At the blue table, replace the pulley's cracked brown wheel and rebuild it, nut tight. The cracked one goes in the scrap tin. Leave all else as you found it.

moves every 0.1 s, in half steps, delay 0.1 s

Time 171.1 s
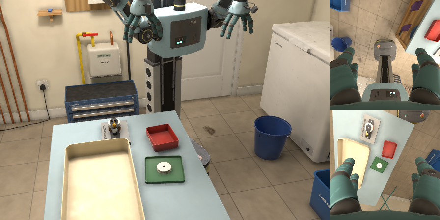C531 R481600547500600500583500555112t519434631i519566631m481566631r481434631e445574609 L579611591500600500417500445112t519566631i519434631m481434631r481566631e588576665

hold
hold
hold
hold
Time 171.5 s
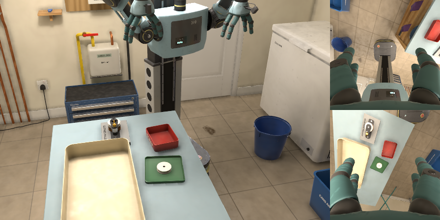C531 R481600547500600500583500555112t519434631i519566631m481566631r481434631e445574608 L579611591500600500417500445112t519566631i519434631m481434631r481566631e588576664

hold
hold
hold
hold
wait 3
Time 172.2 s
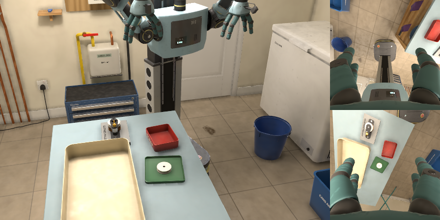C531 R481600547500600500583500555112t519434631i519566631m481566631r481434631e445574608 L579611591500600500417500445112t519566631i519434631m481434631r481566631e588576664

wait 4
R494512502500522500500t500512500i500488500m500488500r500512500e487512492
R484528498500546500500e477518494
R475548495500574500500t500511500i500489500m500489500r500511500e470518498
R468562492500592500500t500510499i500490499m500490499r500510499e469514508
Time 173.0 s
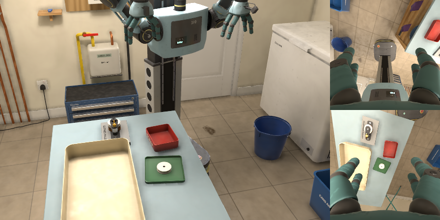C531 R479603546500600500590500543095t519445631i519556632m481556632r481444632e443575608 L579611591500600500417500445112t519566631i519434631m481434631r481566631e588576665

R464570493500606500500t500511498i500490499m500490499r500510499e464522504
R464572493500610500500t500511494i500489496m500489496r500511496e463524503
R464572493500612500500t500515485i500488488m500488488r500512488
R464574493500614500500t500516483i500483482m500483482r500517482
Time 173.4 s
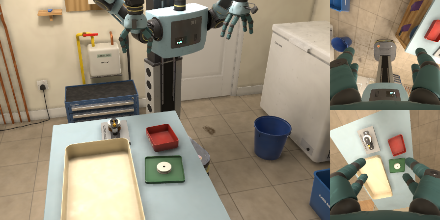C531 R474614544500600500599500488070t519458628i519544629m481544629r481456630e438578609 L579611591500600500417500445112t519566631i519434631m481434631r481566631e588576664

R464574493498614501500t500512486i500486484m500486484r500514484
R466574491498614501500t500509491i500489488m500489488r500511488e476518504
R467574493500614500500t500503497i500492493m500492493r500508493e479518502
R468574492500614500500t500503498i500497497m500497497r500503497
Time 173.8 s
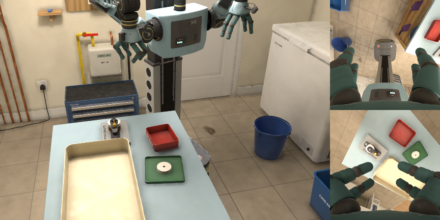C531 R468626543500600500574500433037t519474611i519528612m481528612r481472612e433581610 L579611591500600500417500445112t519566631i519434631m481434631r481566631e588576665

R468578492500610500500t500502499i500498498m500498498r500502498
R468578492498608501500t500501499i500498499m500498499r500502499
R468582495498604501500t500506497i500491495m500491495r500509495e500498500
R468586495500600500500t500503498i500497498m500497498r500503498
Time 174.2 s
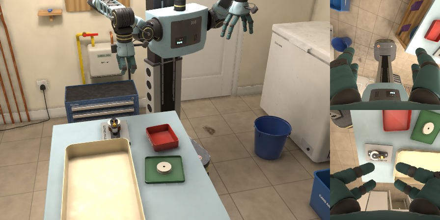C531 R463639541500600500523500403032t519476609i519524610m481524610r481476610e431583611 L579611591500600500417500445112t519566631i519434631m481434631r481566631e588576664

R468588495500598500500t500500501i500501500m500501500r500499500e492514491
R470590494500596500500t500498502i500503502m500503502r500497502e490520485
R471592493498596501500t500498501e496518483
R472592494498596501500e505510482
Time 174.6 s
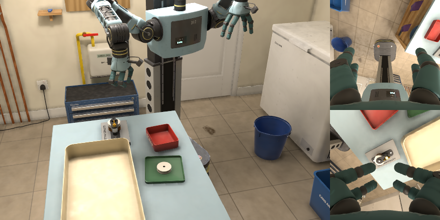C531 R458653539500600501469501405029t519478609i519523609m481523609r481477609e430584610 L579611591500600500417500445112t519566631i519434631m481434631r481566631e588576665

R473592496498596501500e510508479
R473590496498596501500e514508474
R473592496498596501500e516510470
R475590495498592501500e517512467
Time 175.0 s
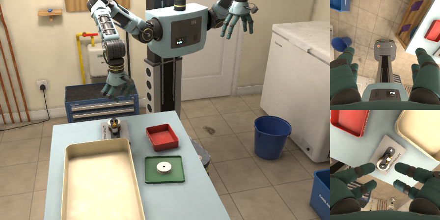C531 R454666538500600501430500428030t519477609i519523609m481523609r481477609e431585607 L579611591500600500417500445112t519566631i519434631m481434631r481566631e588576665

R478576495497580499500e516512470
R483558497497562499500
R488536500498540501500
hold
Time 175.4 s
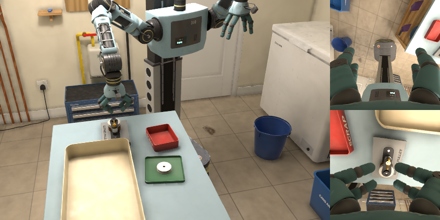C531 R450680537500600500405500470030t519477609i519523609m481523609r481477609e434587602 L578611591500600500417500445112t519566631i519434631m481434631r481566631e588576665

hold
hold
hold
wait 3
R502496506
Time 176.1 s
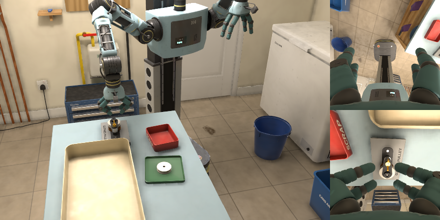C531 R450682537500600500403500475030t519477609i519523609m481523609r481477609e434587601 L579611591500600500417500445112t519566631i519434631m481434631r481566631e588576665

hold
hold
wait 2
R492504513499504498500
R484512523499506498500
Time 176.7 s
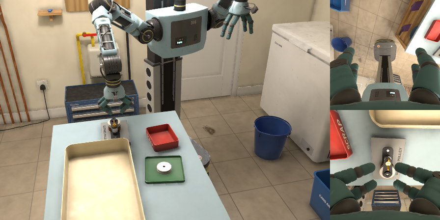C531 R450681537500600500403500475030t519477609i519523609m481523609r481477609e434587602 L579611591500600500417500445112t519566631i519434631m481434631r481566631e588576665

R480532525499508498500
R484554523
R489572517
R495580511
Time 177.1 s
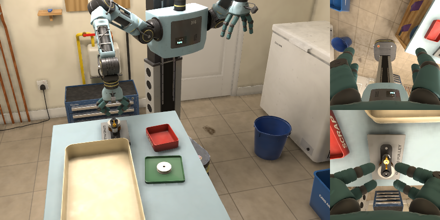C531 R447685540500600500402500479030t519477609i519523609m481523609r481477609e433588603 L578611591500600500417500445112t519566631i519434631m481434631r481566631e588576665

R499570506
R499556503t500505500i500495500m500495500r500505500e504528473
R501534504e504518481
R501518504t500505500i500495500m500495500r500505500
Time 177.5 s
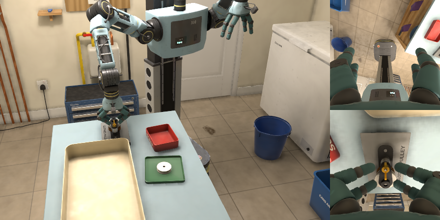C531 R447697541500600500402500479028t519478609i519522609m481522609r481478609e432593599 L578611591500600500417500445112t519566631i519434631m481434631r481566631e588576665

Rt500505500i500495500m500495500r500505500
Rt500505500i500495500m500495500r500505500
Rt500505500i500495500m500495500r500505500
Rt500505500i500495500m500495500r500505500
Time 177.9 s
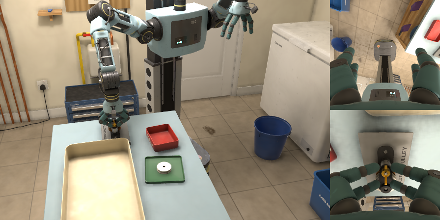C531 R447700541500600500402500479017t519484609i519517609m481517609r481483609e432594597 L579611591500600500417500445112t519566631i519434631m481434631r481566631e588575665

R501498502t500505500i500495500m500495500r500505500
Rt500505500i500495500m500495500r500505500
Rt500505500i500495500m500495500r500505500
Rt500505500i500499500m500499500r500505500
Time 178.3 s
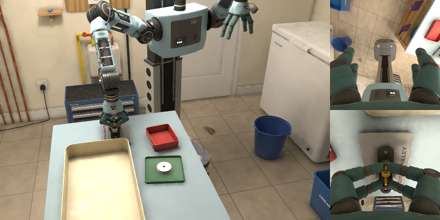C531 R447700541500600500402500479005t519490609i519511609m481511609r481489609e432594597 L579611591500600500417500445112t519566631i519434631m481434631r481566631e588575665

Rt500501500r500503500
Rt500502497i500495496m500496496r500503497
R499498503500492500500t500504495i500491493m500491493r500506494
R499498503500450500500t500506494i500488491m500488491r500508492
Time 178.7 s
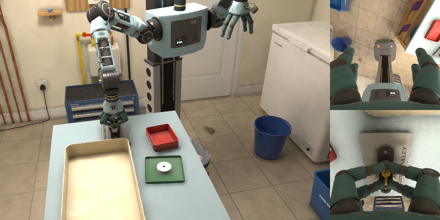C531 R447700541500600500402500479001t519493609i519510610m481510610r481493609e432594597 L579611591500600500417500445112t519566631i519434631m481434631r481566631e588575665

R499496503500402500500t500505496m500490493
R501496502498364501500i500490493r500508494e469530511
R501496502498346501500m500492494
R502496503498340501500
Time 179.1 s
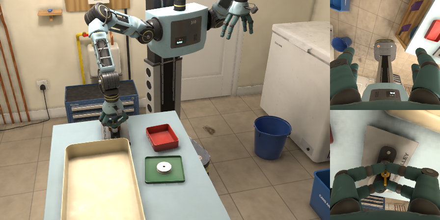C531 R447700541501600500413501451000t519494608i519508608m481507608r481493608e429597599 L578611591500600500417500445112t519566631i519434631m481434631r481566631e588575665

R502496503500336500500e473532510
R502496503500336500500
R502496503500336500500
R504496502498336501500e483524507
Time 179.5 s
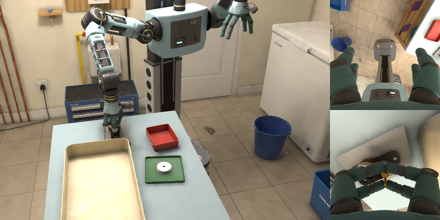C531 R446700541501600500492500400000t519494608i519508609m481507608r481493608e424601601 L578611591500600500417500445112t519566631i519434631m481434631r481566631e588576665

R504496502498334501500
R504496502498334501500
R503496505500334500500
R503496505498336501500e491516504
